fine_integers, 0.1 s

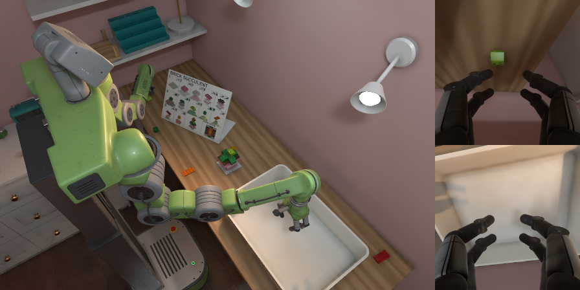R 482 -429 216, 0 0 -100, 14 99 0, 41, tips 18 -28 147, 18 29 147, -18 28 146, -18 -28 146. L 370 752 96, -6 52 -85, -100 -9 1, 47, tips 18 32 147, 18 -32 147, -18 -32 147, -18 32 147. Base. Camera 45 -675 1195, 32 55 -77, 84 -55 -4
48205,-42876,21613,-2161,-31329,48,4115,1844,-2839,14662,1842,2876,14688,-1842,2825,14635,-1842,-2808,14635,36989,75223,9576,-20039,18395,5822,4737,1849,3180,14690,1842,-3157,14687,-1842,-3158,14668,-1842,3160,14663,0,0,0

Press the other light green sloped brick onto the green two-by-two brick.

48188,-42862,21623,-2162,-31328,62,4115,1844,-2839,14662,1842,2876,14688,-1842,2825,14635,-1842,-2808,14635,38666,78228,8620,-19921,18363,5761,4706,1849,3184,14688,1842,-3099,14685,-1842,-3183,14659,-1842,3164,14657,3,-4,0
